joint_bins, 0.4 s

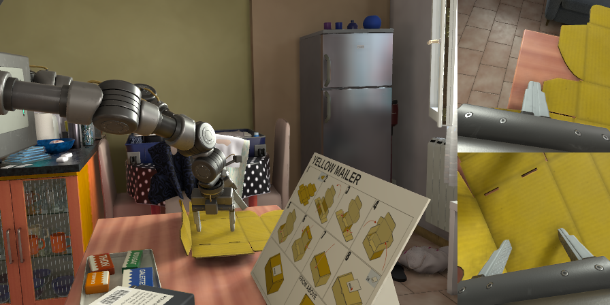R joints 83 -1 -120 46 -41 24 70, 657 -12 17, 7 37 -93, 98 -17 0, 85. L joints 82 12 -120 54 -38 -17 139, 760 198 17, 57 5 -82, 5 -100 -2, 0. Torso joints 789. Base. Camera 600 -1280 420, 8 99 -15, 100 -9 -4

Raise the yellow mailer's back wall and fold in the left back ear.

128 128 128 128 128 128 128 198 128 126 129 127 127 128 128 0 128 128 128 128
